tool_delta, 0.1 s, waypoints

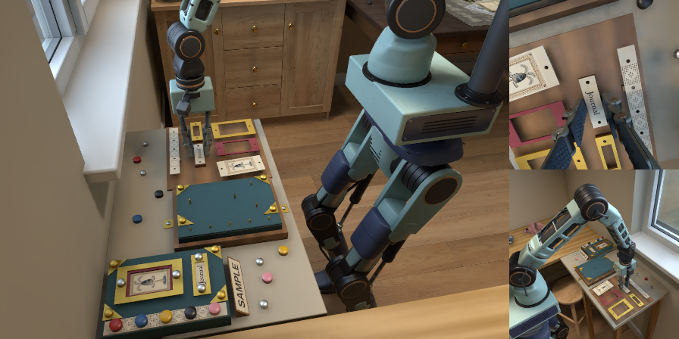R -144 602 794, 0 100 0, -98 0 -18, 29. Base. Camera 632, 0 65 76, 100 0 0

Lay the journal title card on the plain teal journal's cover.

R500500500500500502491 B500500500
